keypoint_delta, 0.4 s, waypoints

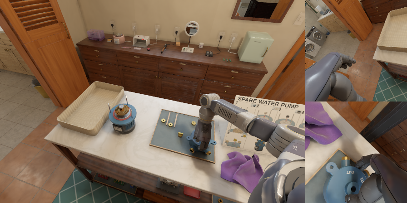R 268 670 392, 4 98 21, -19 22 -96, 64, tips 14 10 124, 24 89 126, 6 88 125, -10 40 60, -21 39 54. L -490 339 187, 0 100 0, 53 1 -85, 96, tips 15 12 123, 21 -106 124, 4 -106 125, -13 -107 122, -28 -104 102. Base. Head -12 45. Camera 744, 1 70 71, 100 -1 0

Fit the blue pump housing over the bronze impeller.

R500497499496503485501496513t504549485i498475497m500476495r500501497l500501498 L500500500500500500500500500 B500500500
